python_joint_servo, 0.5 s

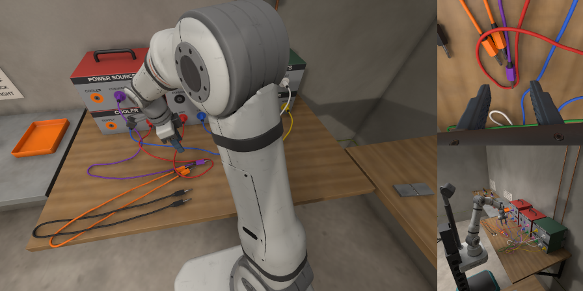R joints -25 17 109 -17 62 125, 492 140 132, 0 -28 -96, 100 -1 1, 45. Torso joints 442. Base. Head -15 47. Camera 1 130 624, 66 -17 -73, -25 -97 0
arm.servo_j([-0.441, 0.304, 1.896, -0.298, 1.083, 2.179])
arm.gripper.move(0.045)
torso.move(0.442)
base.move(0.000, 0.000, 0.000)
head.move(-0.256, 0.815)

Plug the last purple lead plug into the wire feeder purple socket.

arm.servo_j([-0.430, 0.481, 2.002, -0.567, 0.967, 2.400])
arm.gripper.move(0.028)
